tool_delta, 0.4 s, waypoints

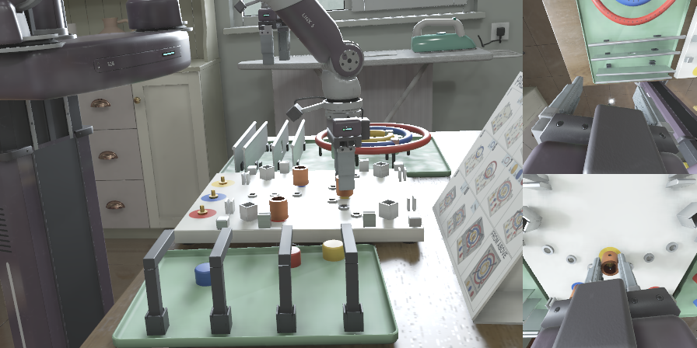R 134 324 1036, 0 100 0, 2 0 -100, 31. L 30 131 1505, 0 100 0, -41 0 -91, 94. Base. Camera 383, -2 28 96, 100 7 0

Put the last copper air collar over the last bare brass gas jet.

R500500503500500500519 L507499500500500499500 B500500500
